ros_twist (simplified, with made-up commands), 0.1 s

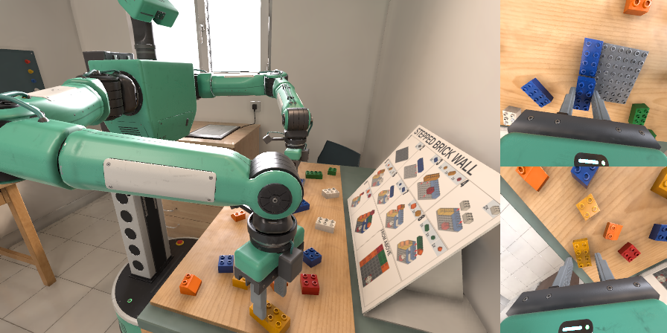R 635 -518 60, 1 0 -100, 43 90 1, 44. L 609 -49 58, 1 0 -100, 4 100 0, 31. Base. Camera 690 -795 406, -28 89 -37, 96 30 -1

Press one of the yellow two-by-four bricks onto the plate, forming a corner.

right_twist: {linear: {x: 0.000, y: 0.000, z: 0.000}, angular: {x: 0.00, y: 0.00, z: 0.00}}
right_gripper: {position: 0.044}
left_twist: {linear: {x: -0.002, y: 0.002, z: -0.034}, angular: {x: 0.00, y: 0.00, z: 0.00}}
left_gripper: {position: 0.000}
cmd_vel: {linear: {x: 0.000, y: 0.000}, angular: {z: 0.00}}
